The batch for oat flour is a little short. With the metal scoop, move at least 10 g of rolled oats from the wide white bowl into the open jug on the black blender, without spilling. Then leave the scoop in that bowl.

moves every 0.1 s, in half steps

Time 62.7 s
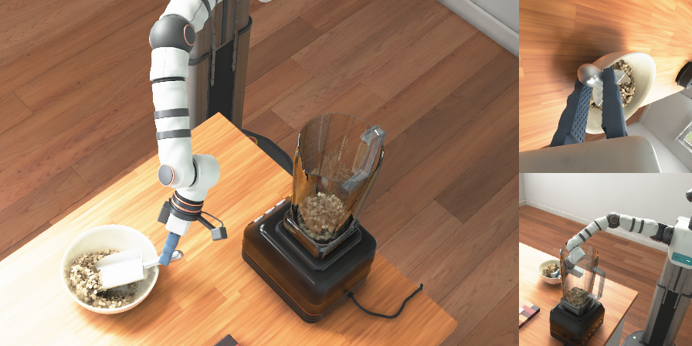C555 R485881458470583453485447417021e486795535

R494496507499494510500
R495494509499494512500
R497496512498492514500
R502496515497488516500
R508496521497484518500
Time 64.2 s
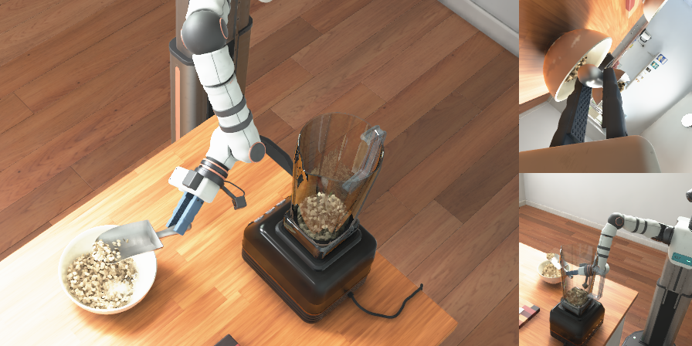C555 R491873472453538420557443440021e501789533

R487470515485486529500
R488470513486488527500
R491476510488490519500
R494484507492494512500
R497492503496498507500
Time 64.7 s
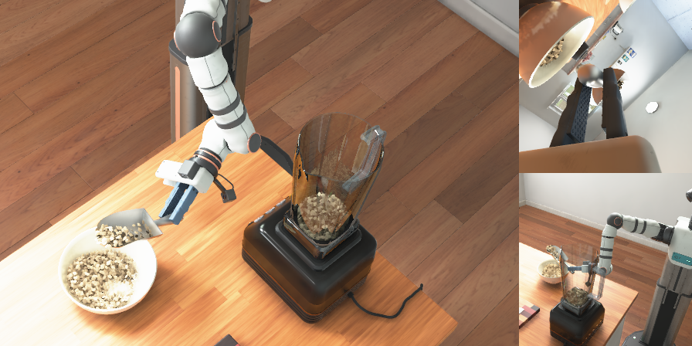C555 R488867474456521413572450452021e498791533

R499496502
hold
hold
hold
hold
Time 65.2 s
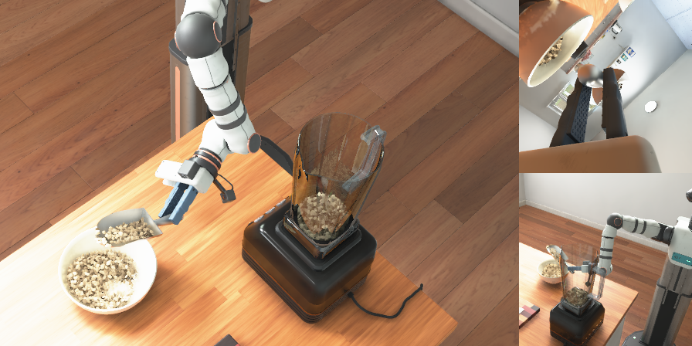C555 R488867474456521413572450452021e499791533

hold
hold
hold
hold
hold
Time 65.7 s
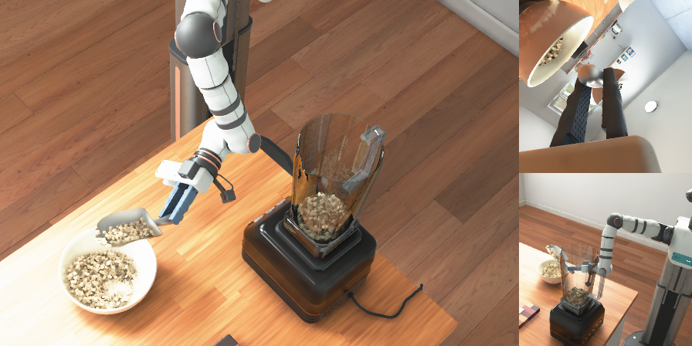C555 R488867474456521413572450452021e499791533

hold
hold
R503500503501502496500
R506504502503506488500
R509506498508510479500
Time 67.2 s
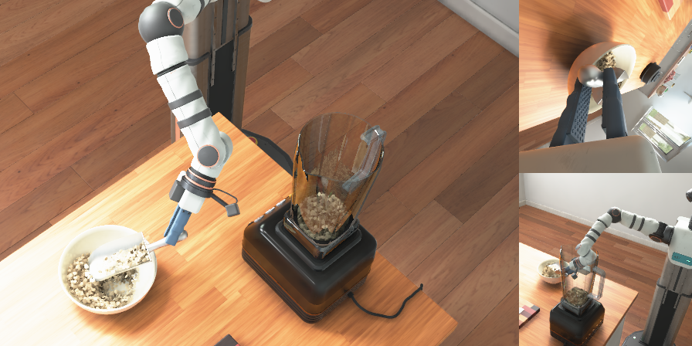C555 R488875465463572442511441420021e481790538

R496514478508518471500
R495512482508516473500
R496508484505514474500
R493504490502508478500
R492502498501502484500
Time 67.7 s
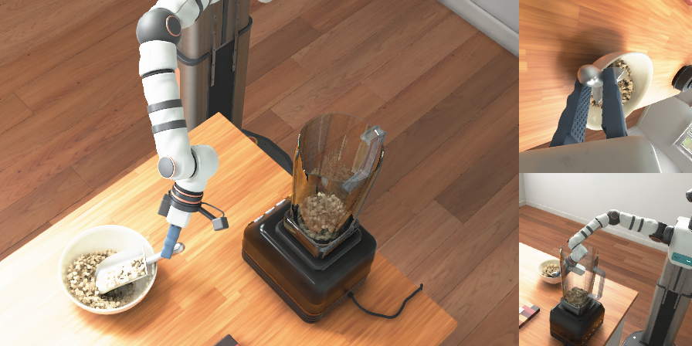C555 R486878460476583450486446417021e479794538

R501500504501500490500
R511500505502502494500
R525500507
R536500511501500498500
R538498511
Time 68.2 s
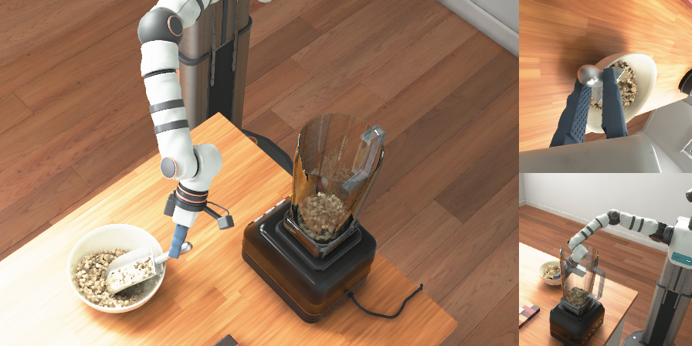C555 R491879461478585451484448416021e480794537

R536498511
R536500511
R535500510
R528498510
R519498507
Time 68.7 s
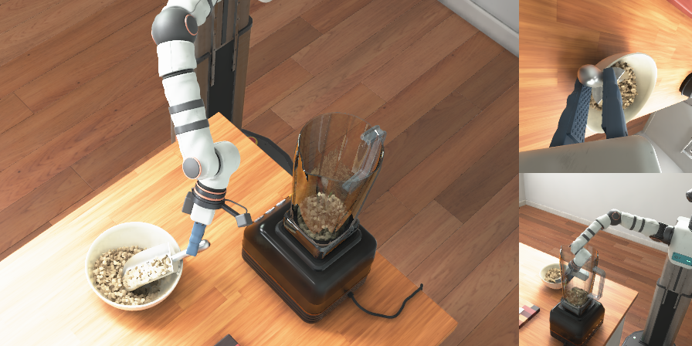C555 R500879463479585451484448416021e487791535

R509498505
hold
hold
hold
hold
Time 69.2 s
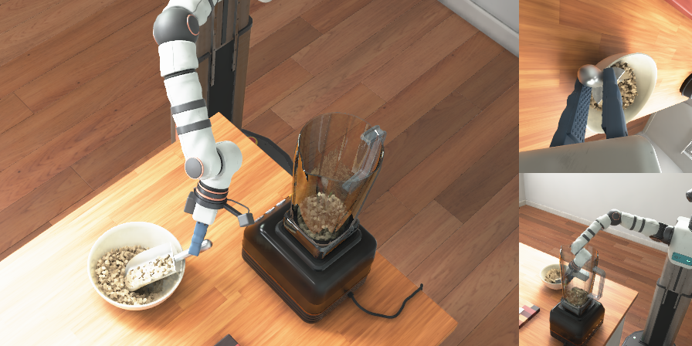C555 R500879463479585452484448416021e488790535

hold
hold
hold
hold
hold
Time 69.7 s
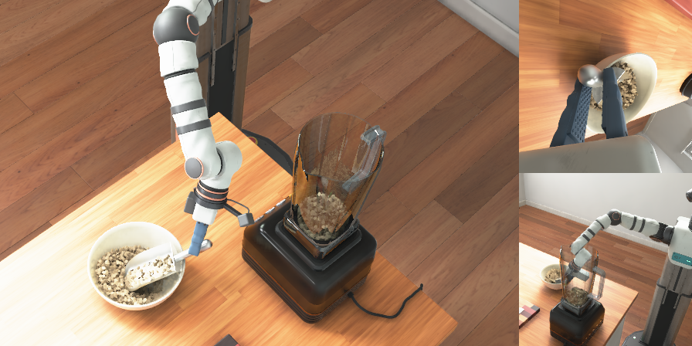C555 R500879463479585451484448416021e488790535

hold
hold
hold
R498498501
R496498501501500498500
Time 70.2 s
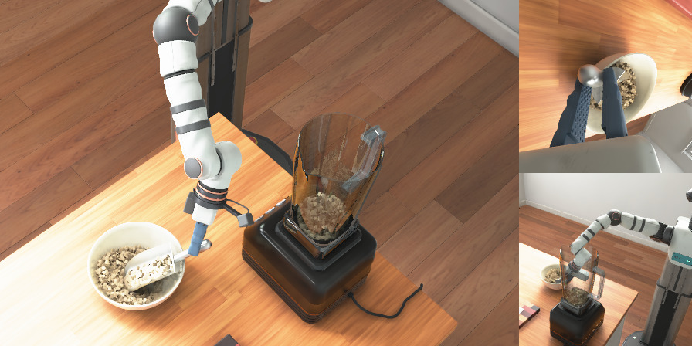C555 R500879463479585452483448416021e488790535

R489500501
R485500502
R485502500499500502500
R487504500501498504500
R489504501500498508500
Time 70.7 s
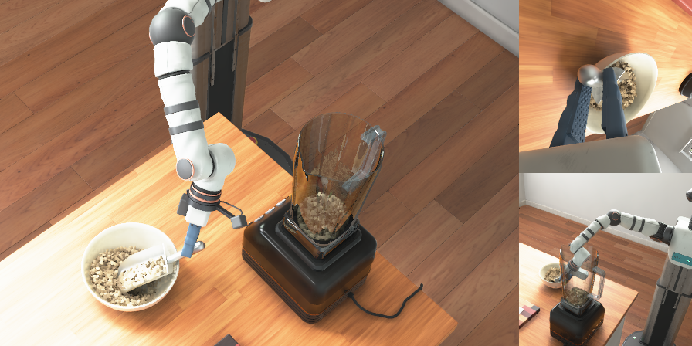C555 R496880462478585452485448416021e486792536

R491506504497498510500
R493504504497498510500
R493502504498496508500
R488500505498496508500
R488498505498496506500
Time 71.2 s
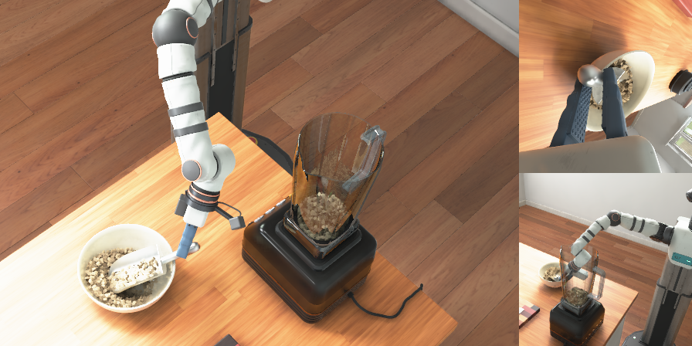C555 R494881462473582449492445417021e487792535

R488498505500496506500
R490496505500496508500
R490494505498494508500
R492494506498494508500
R493496510497492510500
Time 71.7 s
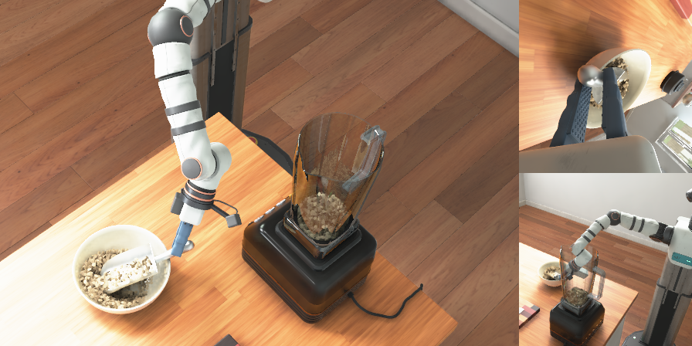C555 R491880463471579447500444417021e485792536

R495496511497490512500
R499498516496488513500
R507498521493484517500
R515502527491482522500
R522502531488484526500
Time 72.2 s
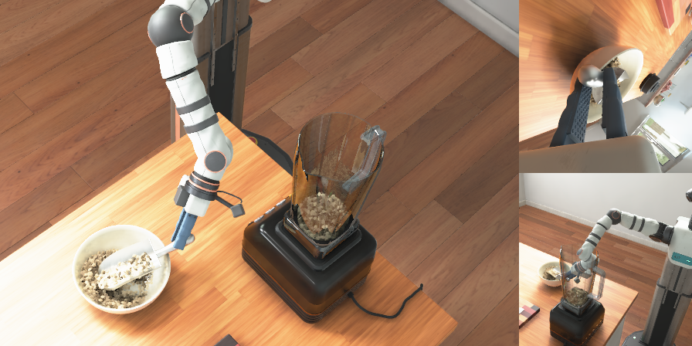C555 R492881468467570437522441422021e486790536

R523496529485484529500
R518488524485486531500
R511478520485490531500
R506470516483492530500
R500464513483494530500
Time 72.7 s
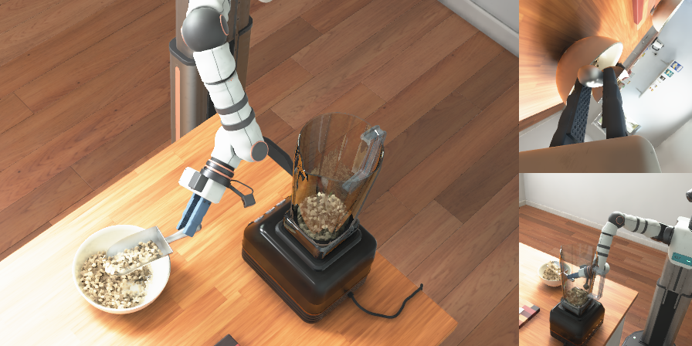C555 R496876473457548424548440436021e501788533

R495460511483494530500
R491458508480494532500
R490458505480494532500
R489456503481494530500
R487458502483494529500
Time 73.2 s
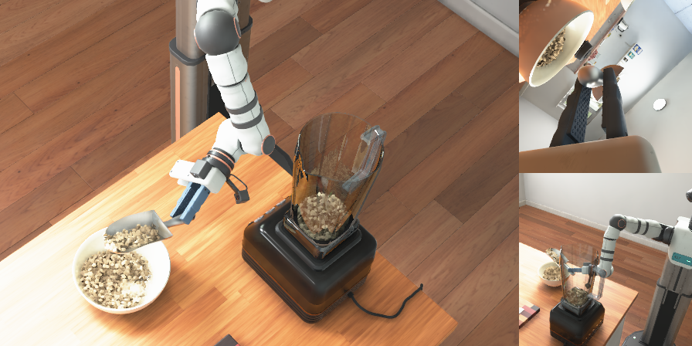C555 R493864474453521414568447450021e507788533

R487468502488496521500
R491480504492498512500
R495488503
R499494502498500501500
hold
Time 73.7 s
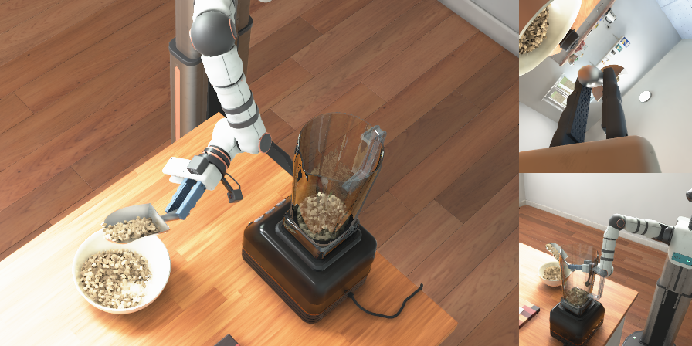C555 R492861473453513413573451453021e506789533

hold
hold
hold
hold
R501494502497500503500
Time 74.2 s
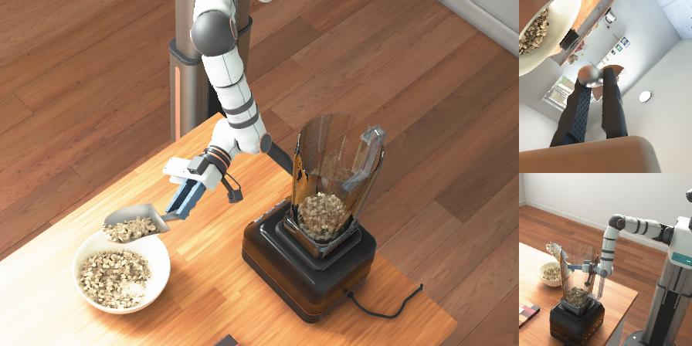C555 R492861473453512413573451453021e506789533

R501488502494500505500
R502478501491500508500
R502470501488498511500
R502466501488498511500
R502466501488500511500
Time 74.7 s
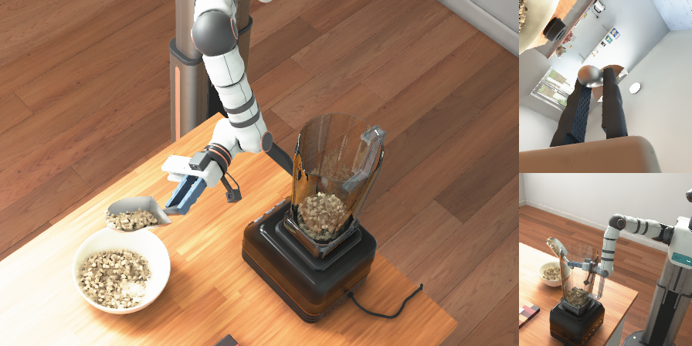C555 R492854473453501412578453458021e506789533

R502474501489500509500
R502482501
R502490501497500503500
R499496502498500501500
hold
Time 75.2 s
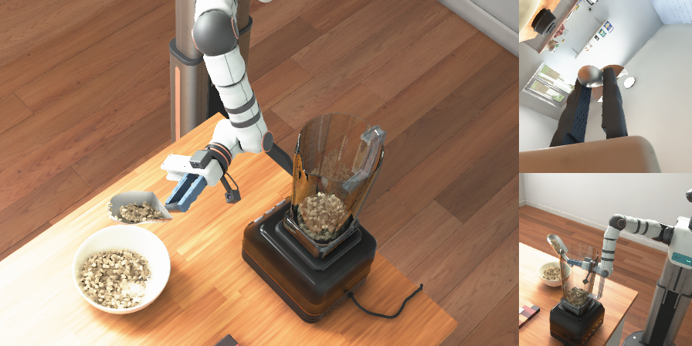C555 R492851472453496412579454460021e507789533

hold
hold
hold
hold
hold
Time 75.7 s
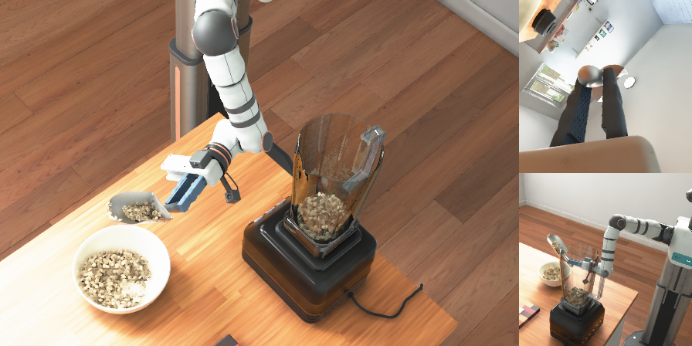C555 R492851472453496412579454460021e506789533

hold
hold
hold
R505494504500500500500
R511488505502500499500
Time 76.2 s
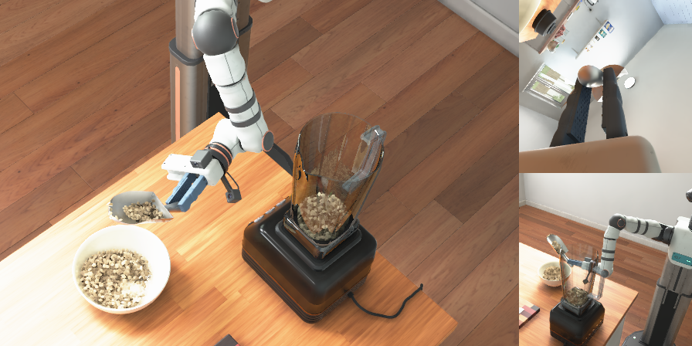C555 R493851472453497412579454460021e506788533

R519480506506498495500
R525472507507498492500
R533462508508498488500
R541452508510496486500
R549440510512494487500
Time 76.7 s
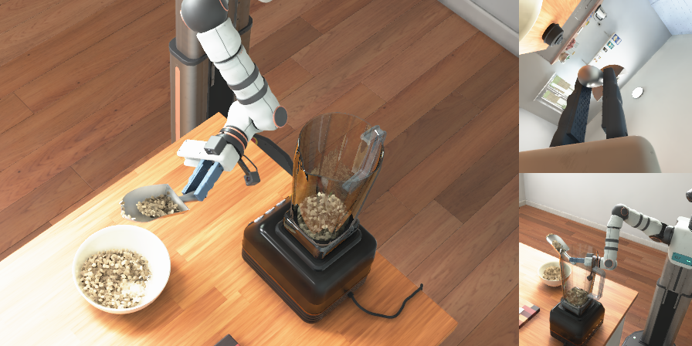C555 R502841474455510411575450457021e501778537

R555430512513492485500
R556420514513490485500
R556410514512486487500
R552406513510484488500
R548404514509482490500
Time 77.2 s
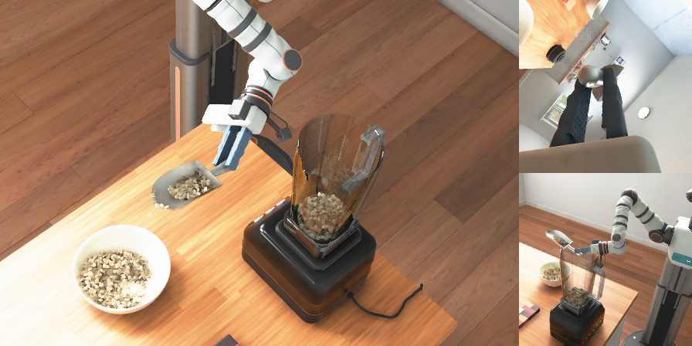C555 R516819477468528409572445458021e491762550

R545406517507478492500
R542406520504476495500
R541410522503474497500
R543414525501472498500
R543422531501470498500
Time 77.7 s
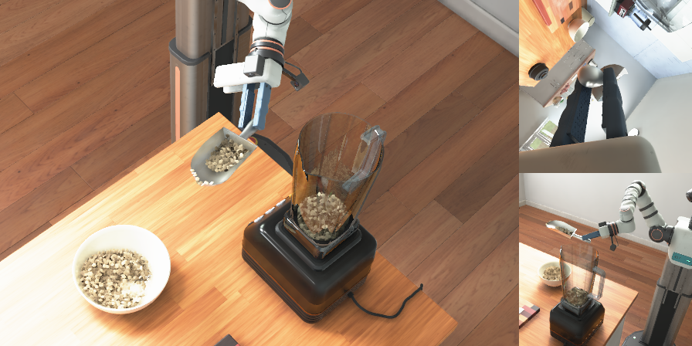C555 R527795483492534406578444473021e480755565

R544430534500468500500
R546442536498466499500
R547452541498466499500
R550464544498466499500
R552474544498466499500
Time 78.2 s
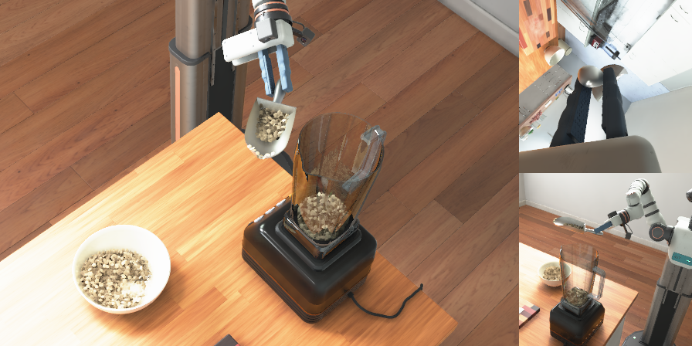C555 R540782494521534408583444498021e471755575

R552486542500468500500
R552494542500470500500
R550500542500472500500
R545504538502474501500
R539506532502478501500
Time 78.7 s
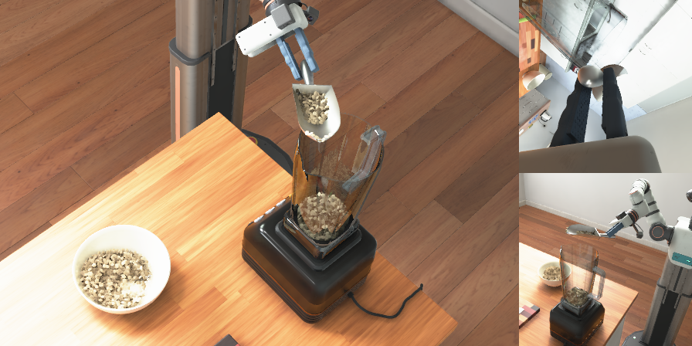C555 R552782505544535418580443519021e468756577

R532506526502482501500
R527506522500486500500
R522504517500488500500
R515502513
R508502509500496500500
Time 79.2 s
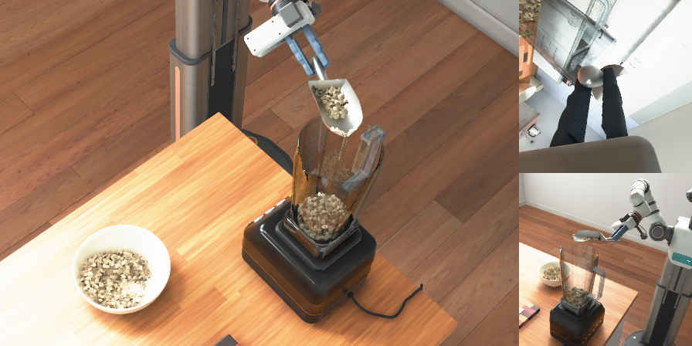C555 R557783509553536423578443527021e468756577

R507500506
hold
hold
hold
hold
R504500501
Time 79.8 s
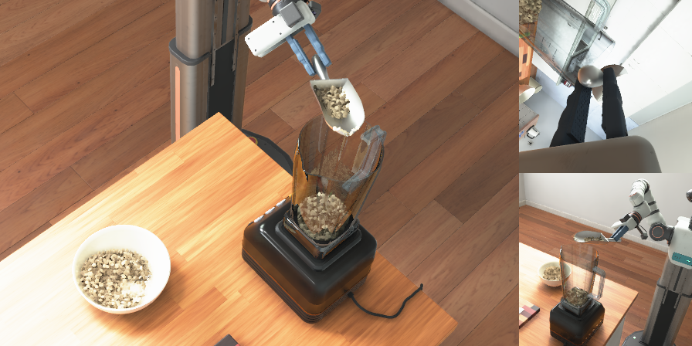C555 R558783509553536424578443527021e468756577

hold
hold
hold
R503496503503502497500
R505494504510502493500
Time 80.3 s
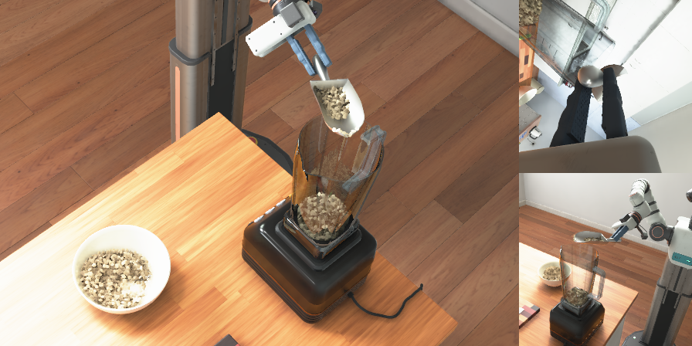C555 R558783509553537424577441525021e469756577

R510490503517502490500
R512484501525504486500
R513482500530506484500
R513480498530506482500
R511480497530506482500
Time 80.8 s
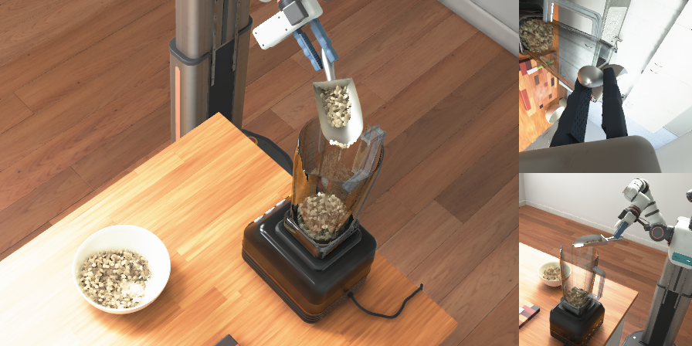C555 R560779509556549433568427503021e470755575

R510478495530506482500
R509476492530506482500
R509476490530504482500
R512480487530504482500
R513482485528504481500
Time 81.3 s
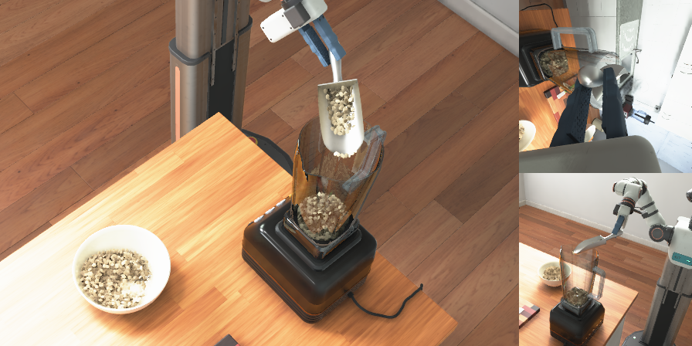C555 R563773506562558447555420476021e474755570

R513482483529504479500
R510482480528506477500
R502486480526506476500
R493486479526504476500
R487486480526504476500
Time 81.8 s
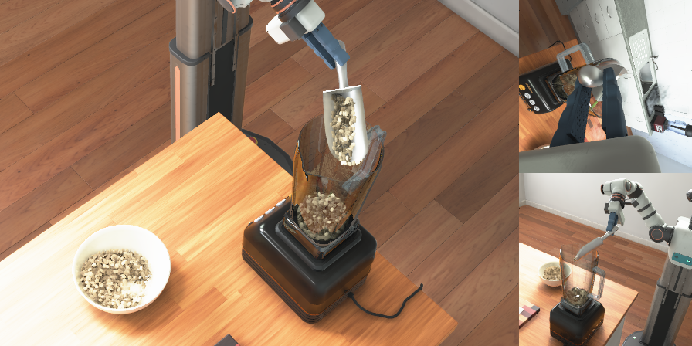C555 R563769500572557461536420451021e475758563

R485488479526506474500
R485492479526506474500
R486492477526506476500
R484494477528506477500
R482496476526506474500
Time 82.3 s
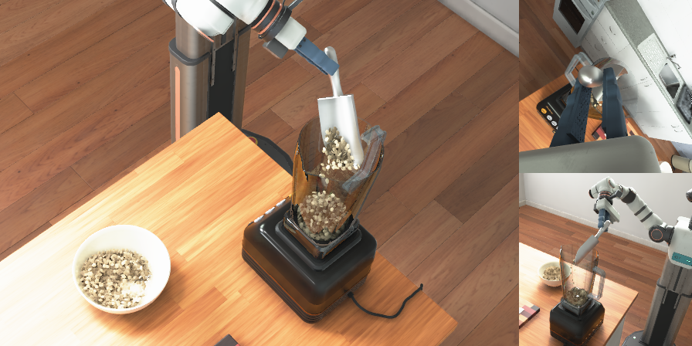C555 R558767493583548471515431430021e473766557

R478492475526506474500
R476488476526504474500
R475486478524504474500
R477484479522506473500
R475484478522506473500
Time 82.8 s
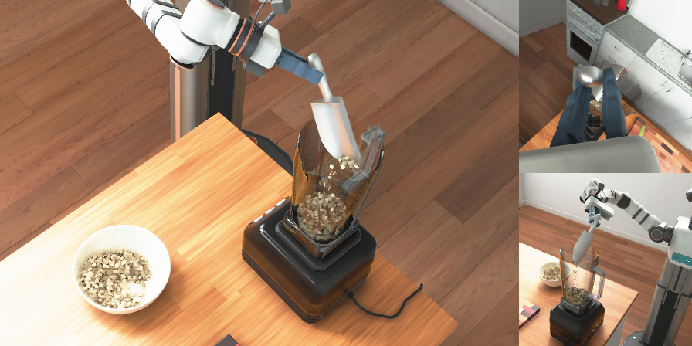C555 R551764485592532477496449414021e470774552

R475486478525506472500
R475490478525506472500
R475492480524504474500
R476494483522504473500
R478496483522504475500
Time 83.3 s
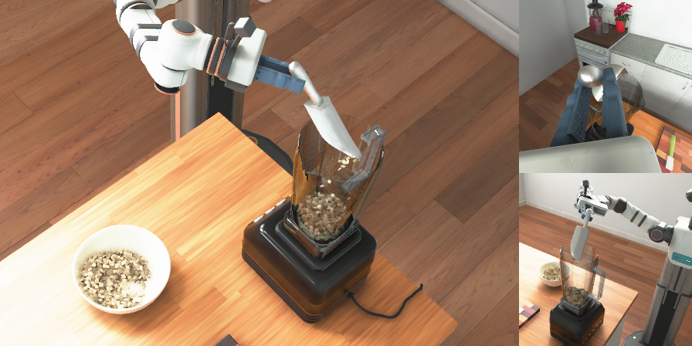C555 R544762479597513478482473405021e468782549

R484498489516504482500
R491498495510504488500
R498498499
R501498502501500498500
hold
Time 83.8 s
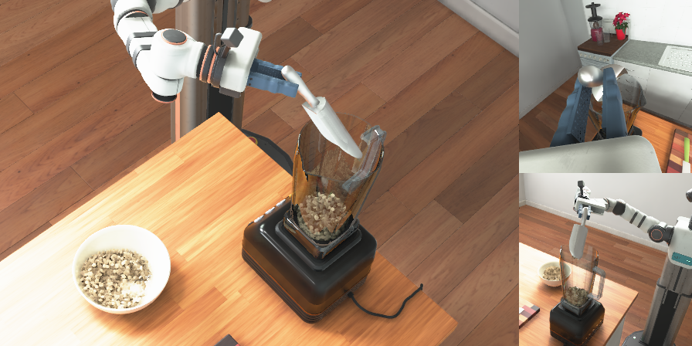C555 R542762477597507477479481404021e467785548

hold
hold
hold
R501500504
R500500506
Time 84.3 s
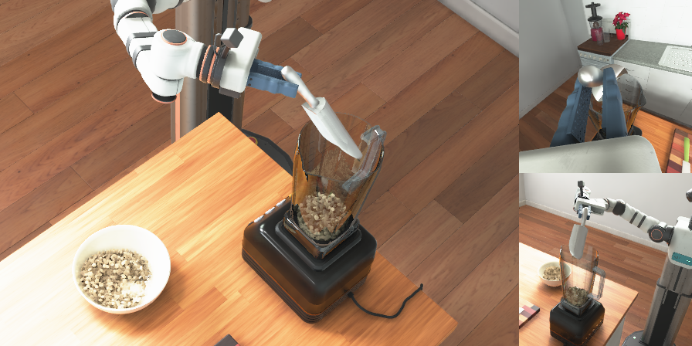C555 R541762477597507477479481404021e467785548

hold
hold
hold
R504492507497500503500
R509484511493502508500
R519476520487504517500
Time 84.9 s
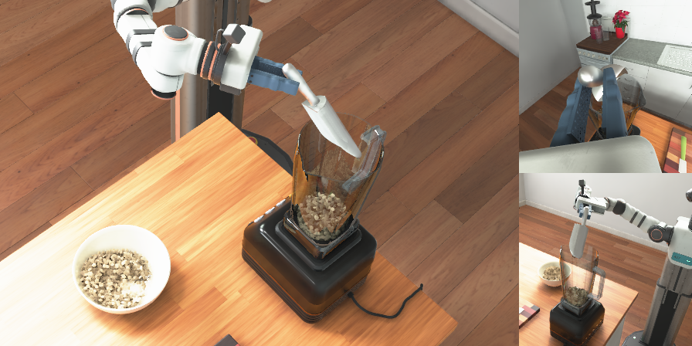C555 R542761478597510476479478405021e467784549

R526468526481504524500
R529464529478502525500
R531468530478504527500
R527472529477506529500
R519474526479506529500
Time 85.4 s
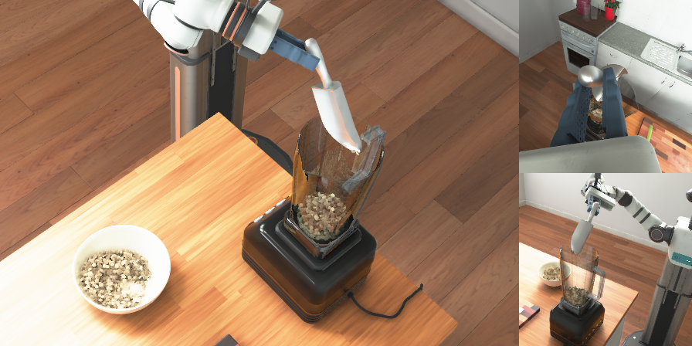C555 R549753485590528468483455412021e472769555

R509476526483506530500
R500480521485508529500
R487486515488512528500
R475490507490514526500
R459496497491514524500
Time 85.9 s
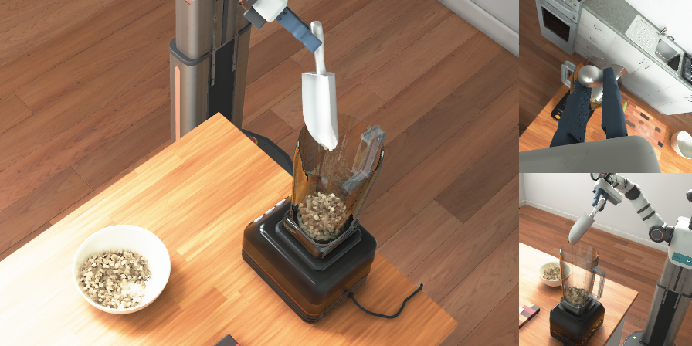C555 R548749489576547455490440420021e476759561

R450504487494516521500
R447516481498518520500
R451528475500518521500
R461544470505516520500
R466558465507516519500
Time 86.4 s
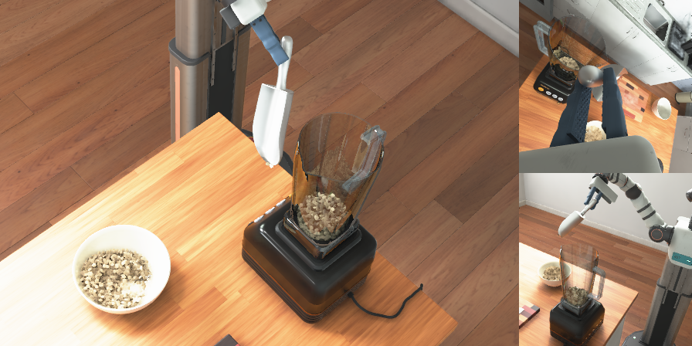C555 R534755483558560445491437423021e476759562

R469570462509518519500
R471574463510516517500
R473578465510516517500
R472580467510516517500
R472582467510514517500
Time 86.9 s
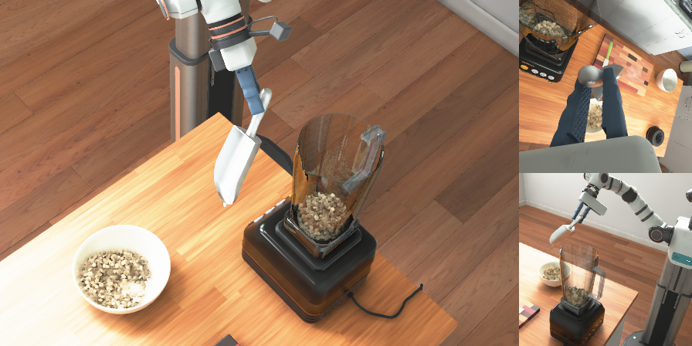C555 R525776472537573443489443419021e476763556

R472584469510514515500
R471586471510514515500
R470588475510514517500
R469588478510516517500
R468590480510514515500
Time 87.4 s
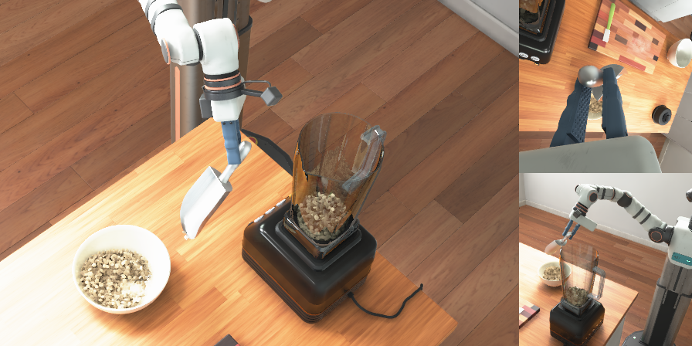C555 R517800463518583447486449415021e478770550

R466590482510514515500
R465592486508514517500
R464592489508514517500
R462592493508514515500
R462592495506512514500
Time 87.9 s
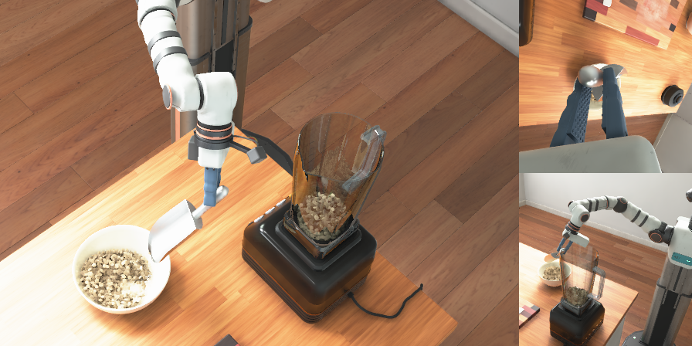C555 R507827458498588453482453413021e479777544

R461594499506512516500
R462592503506512514500
R463586506505510512500
R473562507504508509500
R484536506502504507500
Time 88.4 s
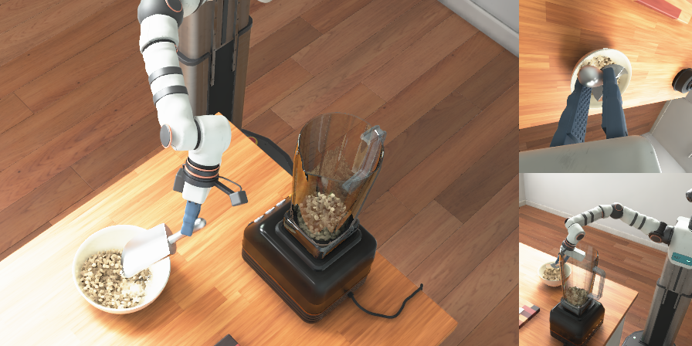C555 R496851457483589458478455413021e481785540

R494514505
R498502506
hold
hold
R501498504499502502500
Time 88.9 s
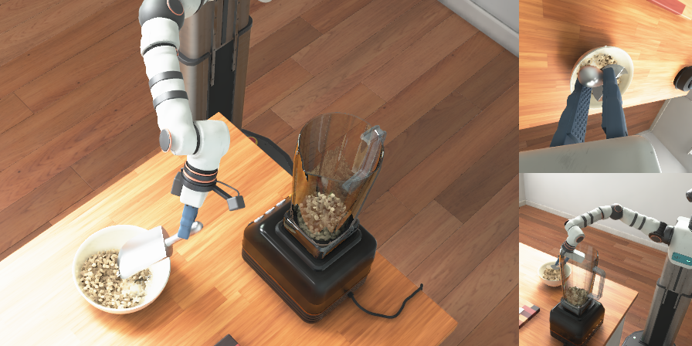C555 R495853458482589459479455413021e481785539

hold
R503498503501502498500
R501498502500504494500
R500502500499510489500
R501504498497516480500
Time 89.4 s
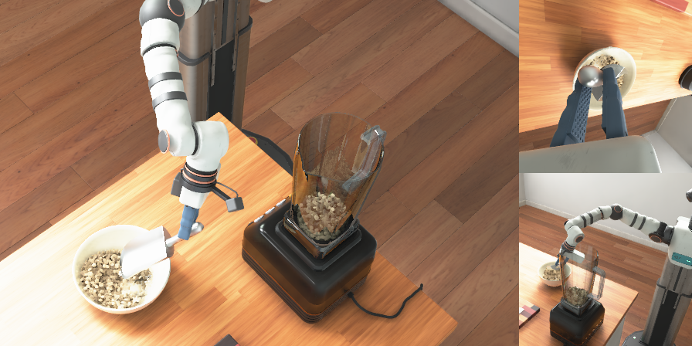C555 R496853457484590460473456414021e481786539

R501508498497520474500
R498510499498522472500
R496512501500522473500
R493514502500520473500
R491518504499516475500
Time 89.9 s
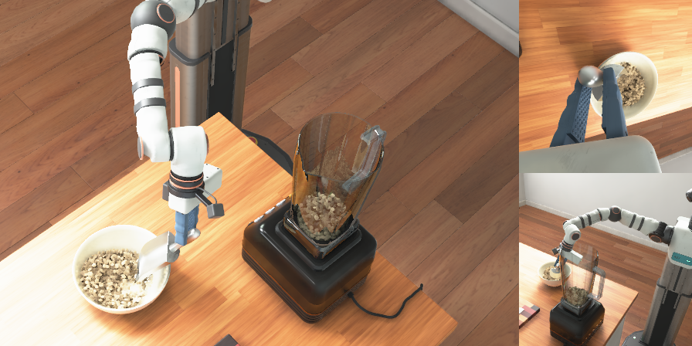C555 R495857456499592461446466423021e476791540

R488520505497512480500
R488524507497506489500
R490526512499500498500
R494526513500496506500
R497524516502494515500
